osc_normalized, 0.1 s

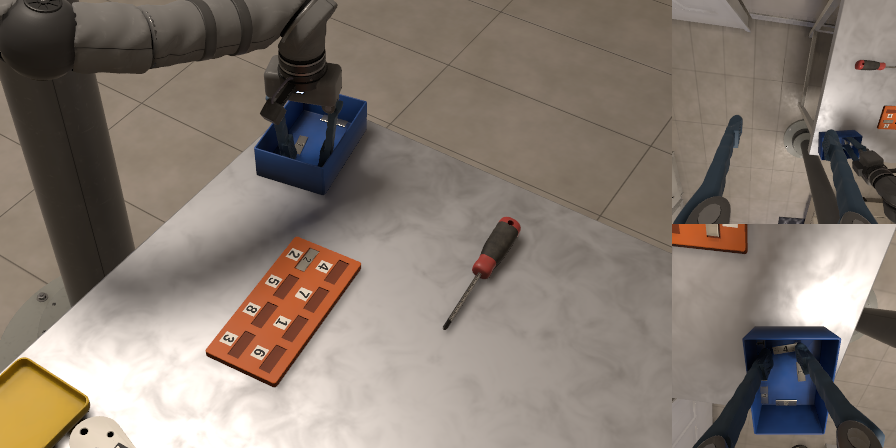R 460 174 826, 0 0 -100, -82 -58 0, 36. L 540 501 1102, 0 0 -100, 21 -98 0, 124. Camera 1371 -518 1886, -53 44 -73, 65 76 -2

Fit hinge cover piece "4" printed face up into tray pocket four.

[-0.005, -0.005, 0.001, 0.000, 0.000, 0.000, 0.42, 0.000, 0.000, 0.000, 0.000, 0.000, 0.000, -1.00]
